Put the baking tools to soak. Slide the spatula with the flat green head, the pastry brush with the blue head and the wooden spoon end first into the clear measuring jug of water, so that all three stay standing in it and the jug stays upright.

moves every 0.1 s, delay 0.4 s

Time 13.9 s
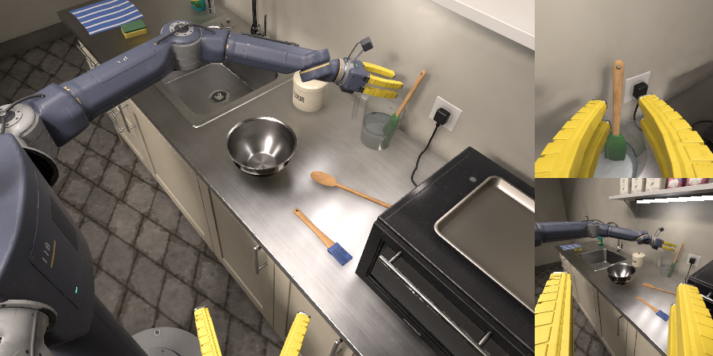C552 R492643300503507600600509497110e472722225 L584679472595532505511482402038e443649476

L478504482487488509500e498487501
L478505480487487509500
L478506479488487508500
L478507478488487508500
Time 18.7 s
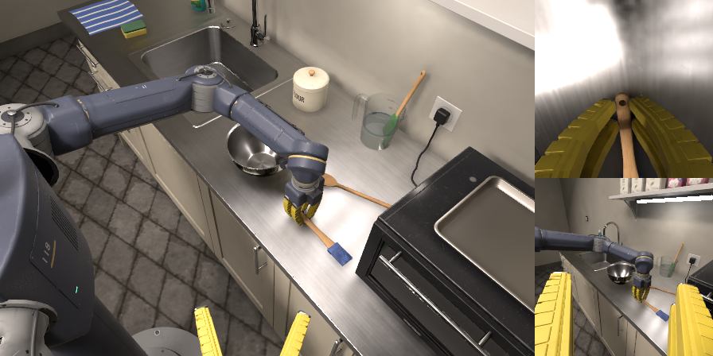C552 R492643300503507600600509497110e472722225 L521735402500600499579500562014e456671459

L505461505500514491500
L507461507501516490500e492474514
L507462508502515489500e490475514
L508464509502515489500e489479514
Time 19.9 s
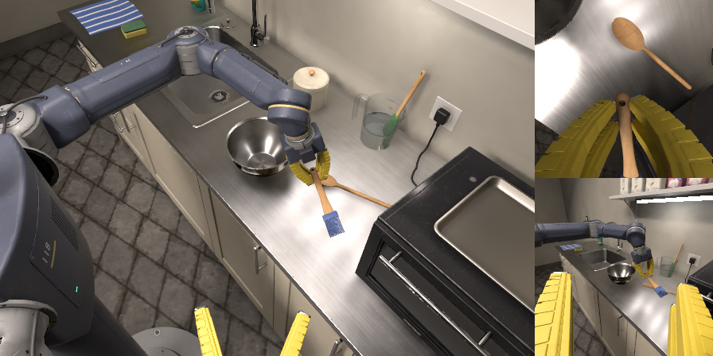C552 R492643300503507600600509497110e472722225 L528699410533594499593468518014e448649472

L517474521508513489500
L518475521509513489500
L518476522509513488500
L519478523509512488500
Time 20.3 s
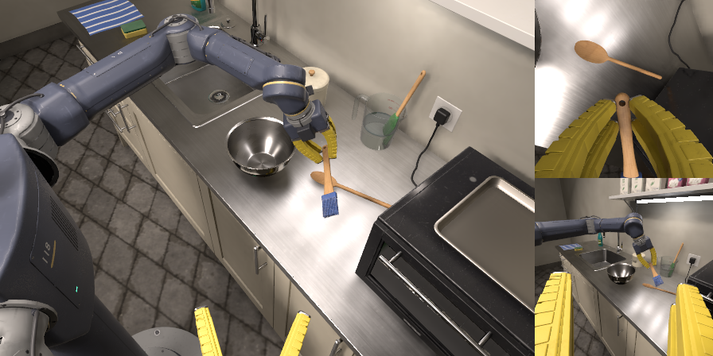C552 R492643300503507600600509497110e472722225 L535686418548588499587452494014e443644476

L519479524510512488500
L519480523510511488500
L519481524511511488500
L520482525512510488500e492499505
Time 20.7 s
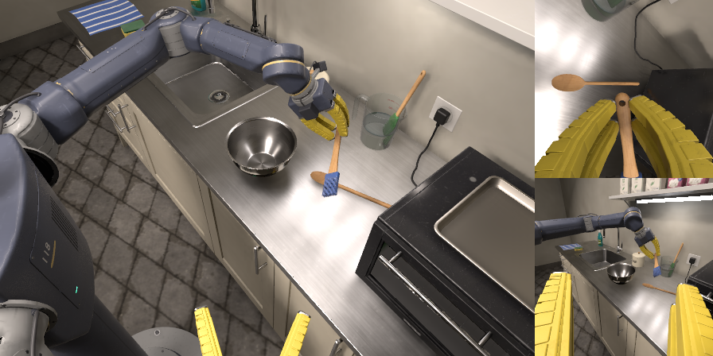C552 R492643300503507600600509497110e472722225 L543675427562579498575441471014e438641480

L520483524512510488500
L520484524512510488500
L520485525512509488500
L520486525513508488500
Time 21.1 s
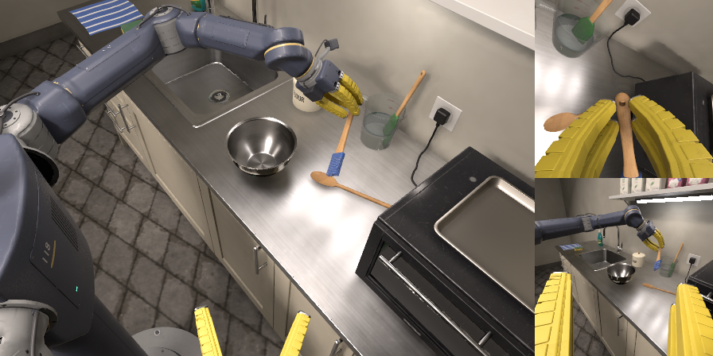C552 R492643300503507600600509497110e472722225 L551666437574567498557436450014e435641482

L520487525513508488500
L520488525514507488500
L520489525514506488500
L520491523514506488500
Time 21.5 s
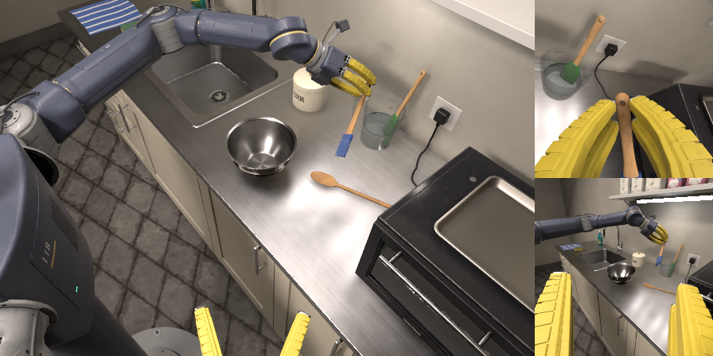C552 R492643300503507600600509497110e472722225 L560659448584554497538438431014e433642484

L519492523514506488500e503504498
L518493523515505488500
L518493522515504488500
L518495521515503489500
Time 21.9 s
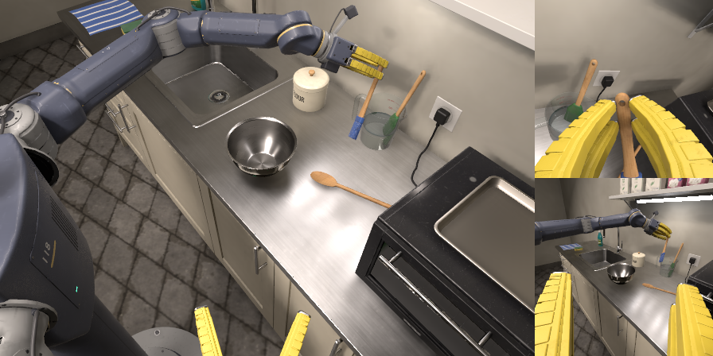C552 R492643300503507600600509497110e472722225 L569654458592540497520449416014e433645484

L517496521515502489500
L516497521515502488500
L515498519515502488500
L513499516514501490500
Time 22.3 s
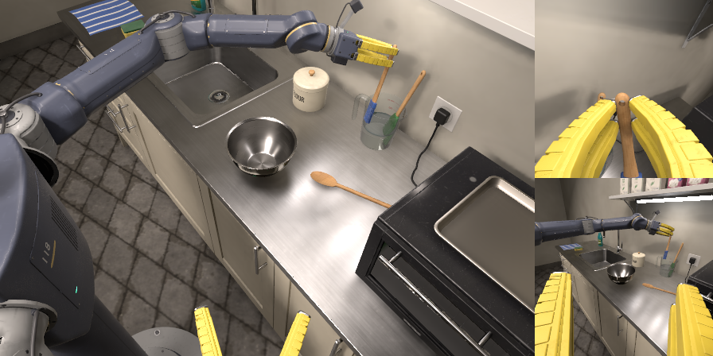C552 R492643300503507600600509497110e472722225 L577651468597524497505467406014e435647482

L510500513511500492500
L506501507506500495500
hold
L500499501
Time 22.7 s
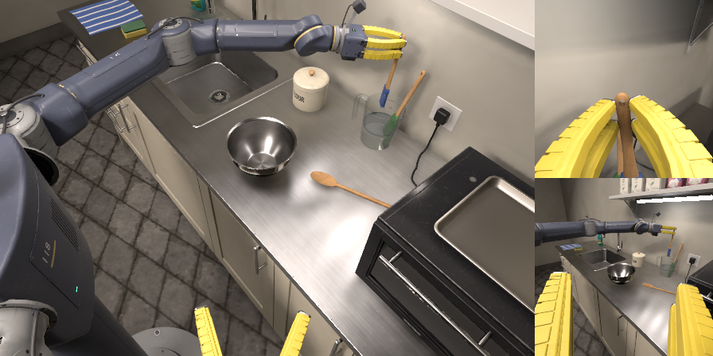C552 R492643300503507600600509497110e472722225 L584650477600508497498489401014e439649479

hold
hold
L500512500
L500525501500500501500
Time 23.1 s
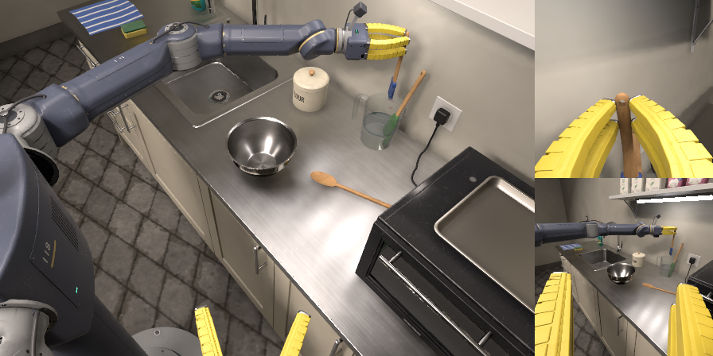C552 R492643300503507600600509497110e472722225 L587650480600500497497500400014e441651477

L501537501500500502500
L501542501
L502545501500499501500
L503545502500499501500
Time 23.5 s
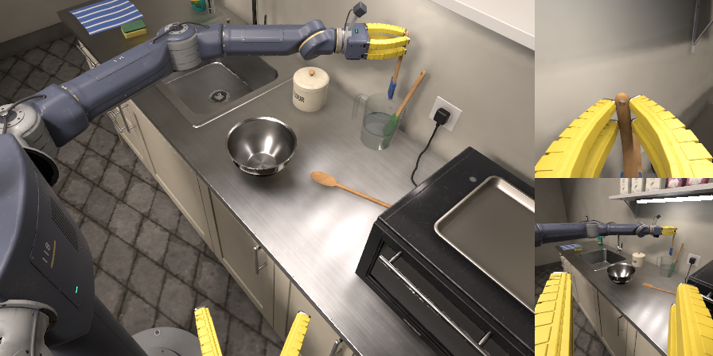C552 R492643300503507600600509497110e472722225 L587651480600500497497500400014e441652477

L503540501500500501500
L502535501500500502500
L502531501
L502525501500500502500
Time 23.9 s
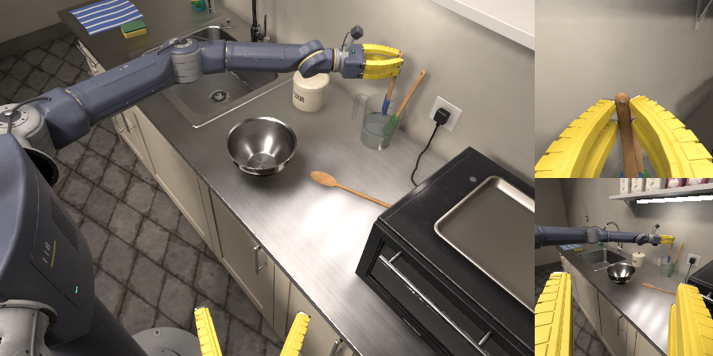C552 R492643300503507600600509497110e472722225 L587669481600503497497499400014e442662475

L502519501
L501513501500500501522e503508495
L501507500e501507497
Le500502499
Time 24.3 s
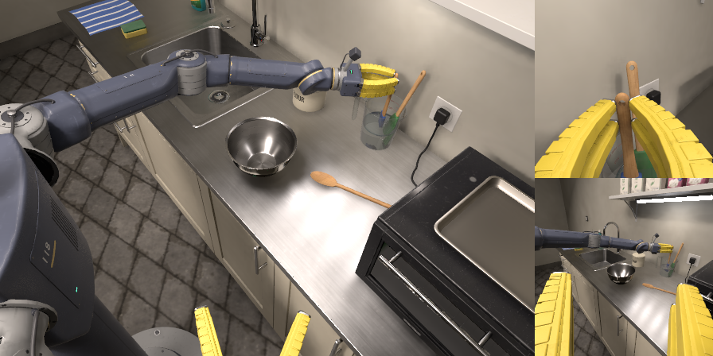C552 R492643300503507600600509497110e472722225 L588684481600505497497500400014e444668472

L500500500
hold
hold
hold
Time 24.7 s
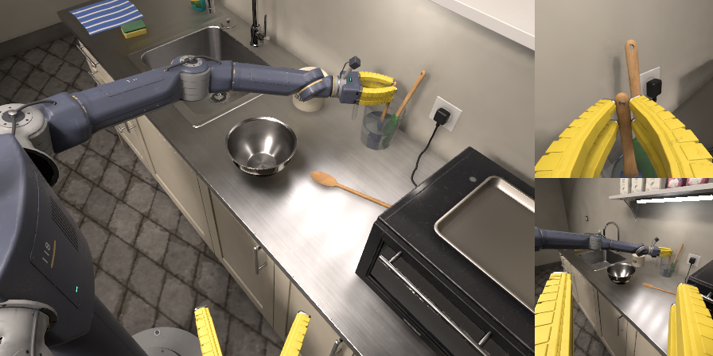C552 R492643300503507600600509497110e472722225 L589690481600506497497500400015e446670470

hold
L485498498
L470495496500501502500
L462493491502503508500
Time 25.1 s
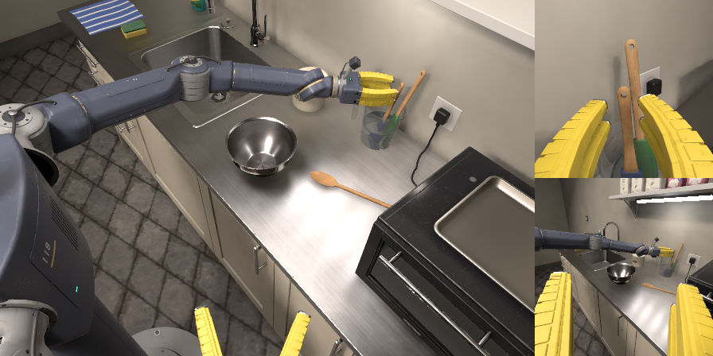C552 R492643300503507600600509497110e472722225 L589690481600506497497499400037e446670470

L464493480504505514500
L470497471505506517500
L475501466505507518500
L482504460505508519500
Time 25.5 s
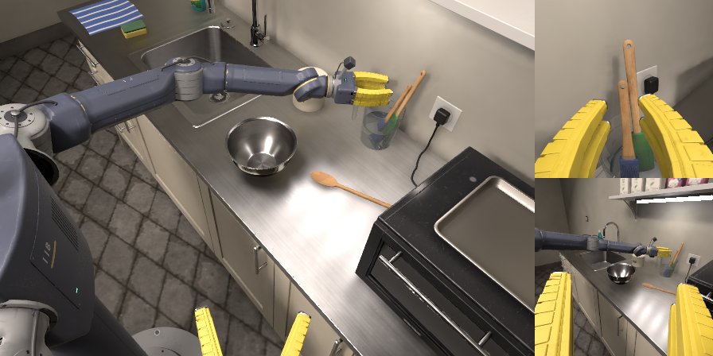C552 R492643300503507600600509497110e472722225 L583690481600507497497499400037e438674475

L487506456505508519500
L493509453505508519500
L497513451505509519500
L501517450505509519500
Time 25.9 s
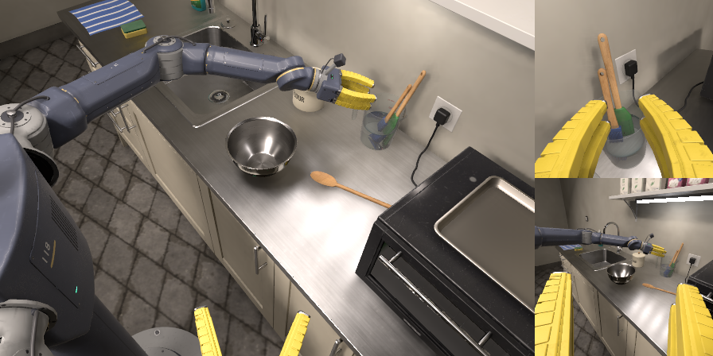C552 R492643300503507600600509497110e472722225 L570688470595529491489505401037e428662485

L503521451504509518500e535481475
L505526454504509518500
L506530456504509518500
L506536460503509517500
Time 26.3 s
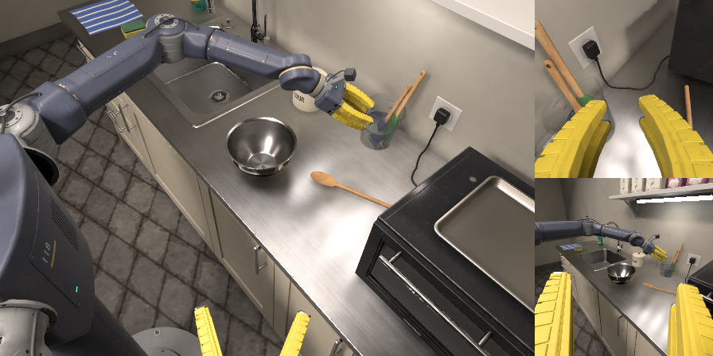C552 R492643300503507600600509497110e472722225 L566691451583553484477508403037e435647482

L505541465503508516500
L503544472503507514500
L502543478502506510500
L501534488501503505500
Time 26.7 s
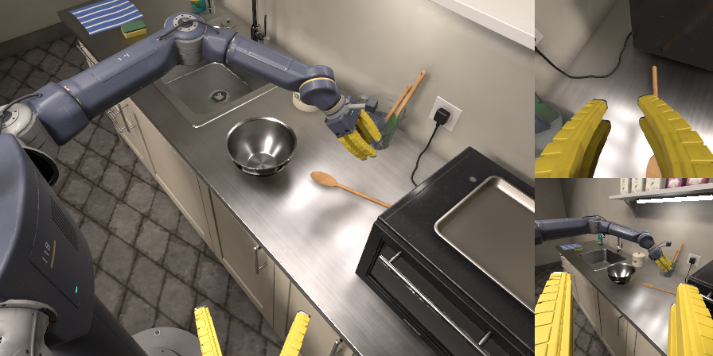C552 R492643300503507600600509497110e472722225 L568702431564574479462506408037e450642470

L499524494
L499512498
L500504499
hold
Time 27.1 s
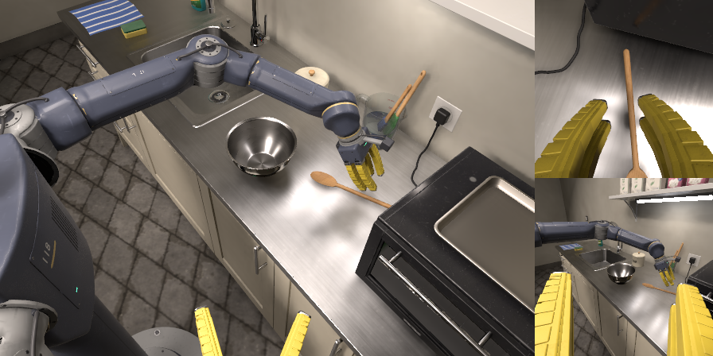C552 R492643300503507600600509497110e472722225 L570720418545586475451501413037e462649456

hold
L500503500
L499507499500500501500
L499511499
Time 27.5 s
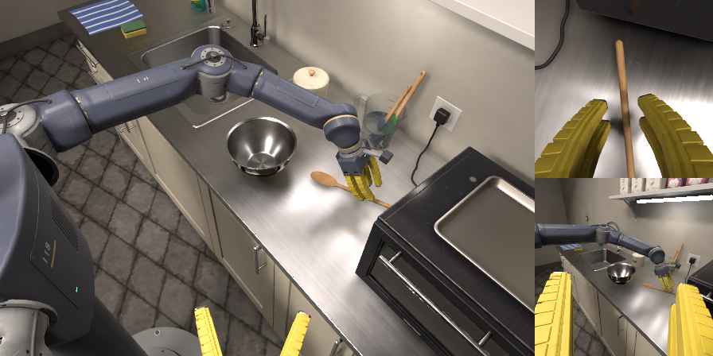C552 R492643300503507600600509497110e472722225 L569727417544586476451500413037e463653454

L500513500
L500512500
L500508500
hold
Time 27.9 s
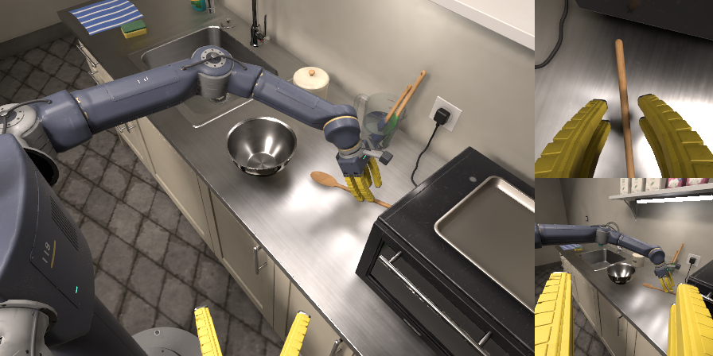C552 R492643300503507600600509497110e472722225 L569728417544587476451500413037e464654454

L500501500
L500500500500500500469
hold
hold
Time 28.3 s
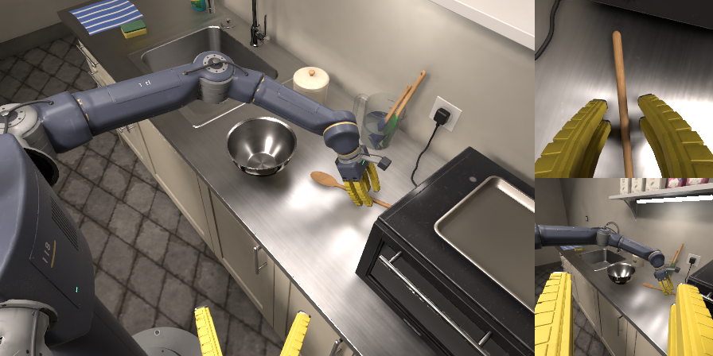C552 R492643300503507600600509497110e472722225 L569733417543587475451500413037e464657453

hold
hold
hold
hold
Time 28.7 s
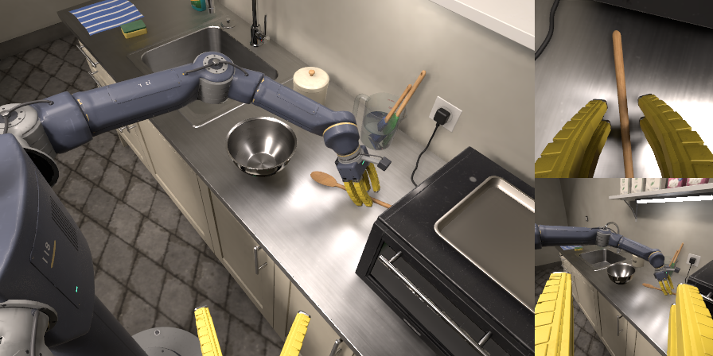C552 R492643300503507600600509497110e472722225 L569733417543587476451500413037e464657453

hold
hold
hold
hold
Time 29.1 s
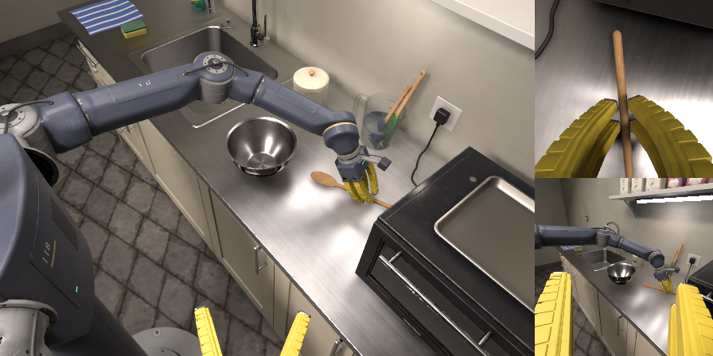C552 R492643300503507600600509497110e472722225 L569733417543587476451500413010e464657453

hold
hold
L500501500
hold
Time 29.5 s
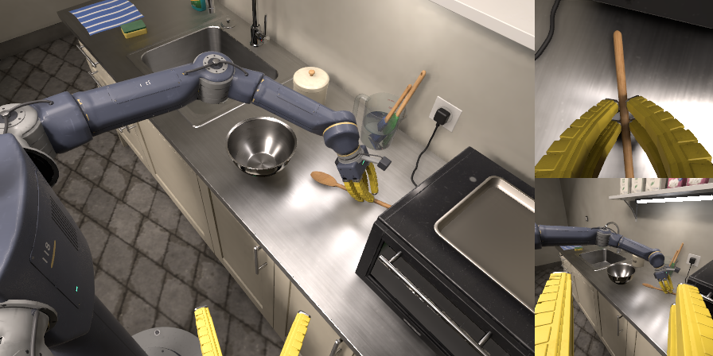C552 R492643300503507600600509497110e472722225 L569733417543587476451500413008e464657453

hold
L494502497499498500500
L487502494500495500500
L480502491500491500500
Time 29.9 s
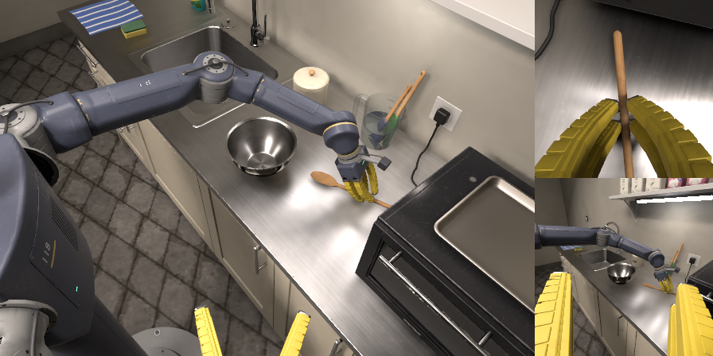C552 R492643300503507600600509497110e472722225 L569733417543587476451500413008e464657453

L476502489500488500500
L473502489500487501500
L472501488500487501500
L473502488500488500500
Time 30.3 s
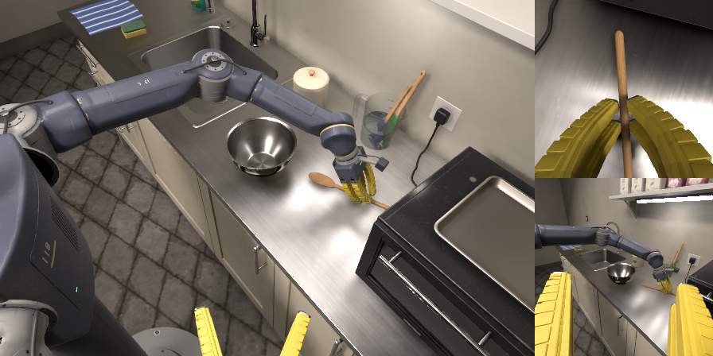C552 R492643300503507600600509497110e472722225 L567733416544587477454500411009e463655455

L474501489499489500500
L479501491499490500500
L486501494500493500527e499495501
L493501496
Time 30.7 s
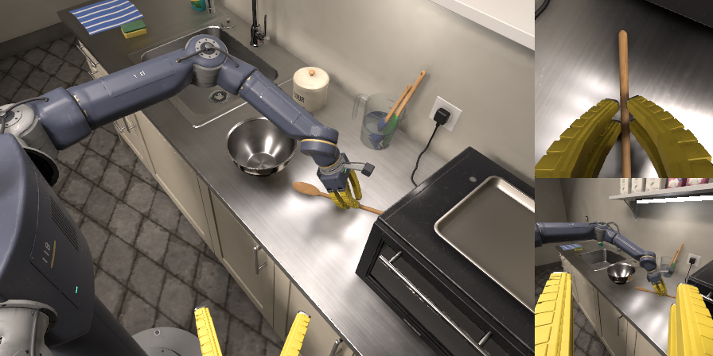C552 R492643300503507600600509497110e472722225 L556733411548587485471500404008e459649460

L497501498500499501500
hold
hold
hold
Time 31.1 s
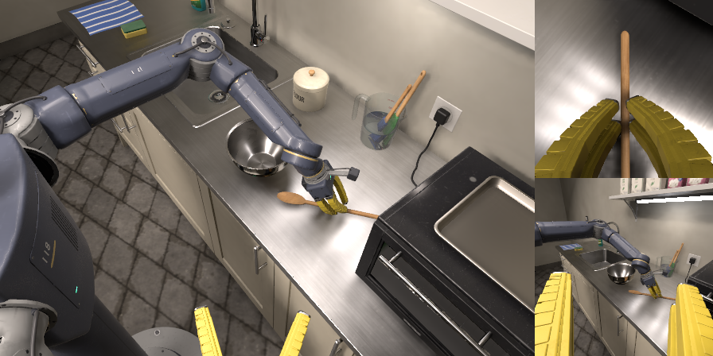C552 R492643300503507600600509497110e472722225 L547733407550586492484500401008e457647462

hold
hold
hold
hold
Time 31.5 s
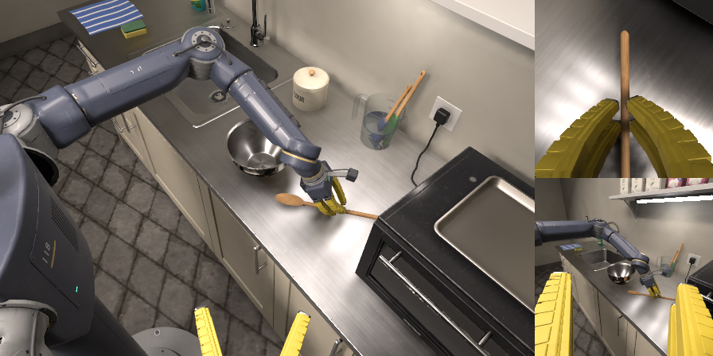C552 R492643300503507600600509497110e472722225 L547733407550587492485500401008e458646462

L501500501
L501495501500500504500
L503490500501500508500
L508487499502500513500
